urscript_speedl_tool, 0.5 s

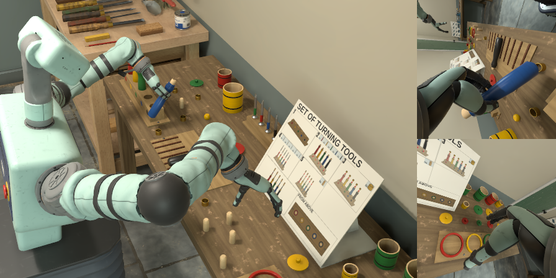R 112 880 957, 0 100 0, 97 0 -26, 81, tips 13 -10 103, 18 89 104, 3 90 105. L -154 997 1672, 55 80 23, -40 1 92, 19, tips 13 -22 104, 20 -55 106, 5 -53 105. Base. Camera 1146, 0 58 81, 100 0 0

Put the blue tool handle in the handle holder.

speedl(in_tool([0.001, 0.000, 0.000, 0.00, 0.00, 0.00]), a=5) # right
rq_move(0) # right
set_thumb([0.000, 0.000, 0.000]) # right
set_index([0.000, 0.000, 0.000]) # right
set_middle([0.000, 0.000, 0.000]) # right
speedl(in_tool([-0.017, 0.159, -0.062, 0.01, -0.70, 0.01]), a=5) # left
rq_move(243) # left
set_thumb([0.000, 0.000, 0.000]) # left
set_index([0.000, 0.000, 0.000]) # left
set_middle([0.000, 0.000, 0.000]) # left
set_base([0.000, 0.000, 0.000])
